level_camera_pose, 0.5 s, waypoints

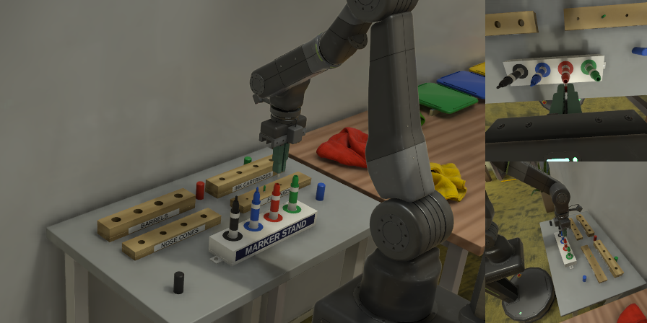R 148 782 1562, 0 100 0, 69 0 72, 4. Base. Camera 960, 4 44 90, 100 -8 0
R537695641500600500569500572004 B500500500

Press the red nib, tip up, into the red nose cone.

R537696641500600500569500572000
